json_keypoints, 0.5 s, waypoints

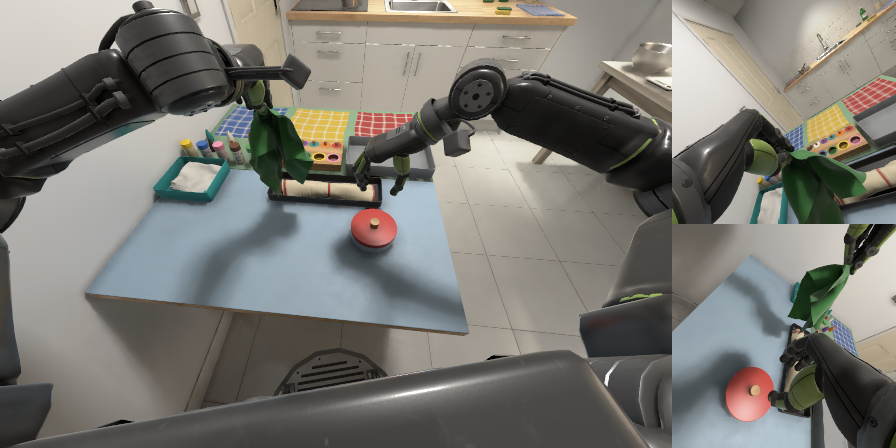R 440 -154 185, -2 0 -100, 41 91 0, 48, tips 15 15 125, 21 78 125, 4 79 125, -12 78 122, -28 81 109. L 543 55 321, 48 -6 -87, -87 11 -49, 0, tips 12 -40 124, 21 -49 125, 2 -50 125, -13 -47 121, -28 -49 109. Base. Camera 108 -16 517, 60 -8 -80, -14 -99 0
{"right": {"points": [441.6, -154.2, 305.1, 425.6, -184.9, 185.2, 453.7, -122.8, 185.0], "thumb": [15.2, 15.5, 124.7], "index": [20.9, 78.3, 125.1], "middle": [3.8, 78.9, 125.1], "ring": [-12.3, 78.5, 121.7], "little": [-27.8, 81.0, 109.4]}, "left": {"points": [485.2, 61.9, 425.4, 534.7, 56.3, 315.7, 552.0, 54.1, 325.5], "thumb": [11.8, -39.5, 123.8], "index": [21.5, -49.5, 125.4], "middle": [2.5, -50.4, 125.0], "ring": [-12.8, -46.9, 121.4], "little": [-27.6, -49.1, 109.5]}, "base": [0.0, 0.0, 0.000]}

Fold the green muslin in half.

{"right": {"points": [429.4, -148.2, 311.4, 414.5, -179.6, 191.5, 442.7, -117.0, 191.2], "index": [21.0, 78.3, 125.1], "middle": [4.2, 79.4, 125.3], "ring": [-12.3, 78.5, 121.6], "little": [-27.8, 81.2, 109.4]}, "left": {"points": [471.7, 68.9, 431.4, 522.2, 62.9, 322.3, 539.4, 60.7, 332.2], "thumb": [20.0, -77.1, 102.7], "index": [18.4, -27.2, 114.2], "middle": [4.6, -40.5, 119.8], "ring": [-12.6, -47.4, 122.0], "little": [-28.0, -49.8, 109.4]}, "base": [-71.4, 18.1, 0.103]}
